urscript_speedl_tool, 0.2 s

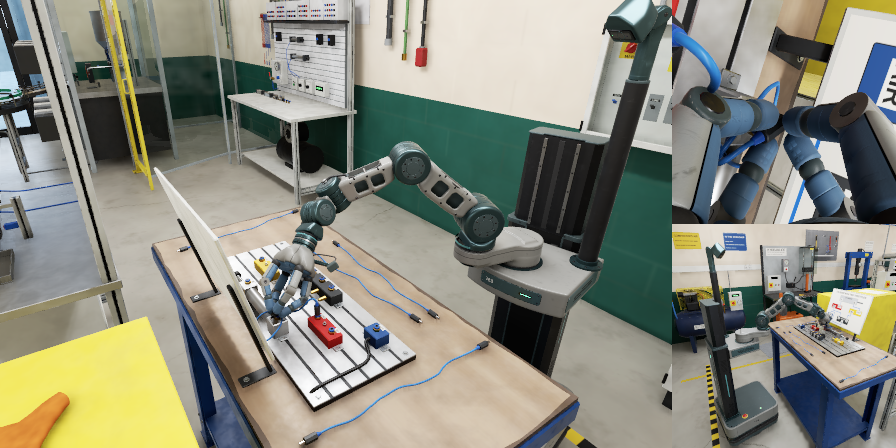R -144 615 827, -36 61 -70, -82 -57 -7, 13, tips 0 -19 156, 12 0 155, 0 13 155, -20 0 157. Base. Camera 706, 0 43 90, 100 1 0

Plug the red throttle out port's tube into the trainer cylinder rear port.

speedl(in_tool([0.013, 0.014, -0.015, 0.00, -0.06, -0.10]), a=5)
rq_move(255)
set_thumb([0.000, 0.041, -0.023])
set_index([-0.055, 0.000, -0.038])
set_middle([0.000, -0.057, -0.034])
set_ring([0.059, 0.000, -0.038])
set_base([0.000, 0.000, 0.00])
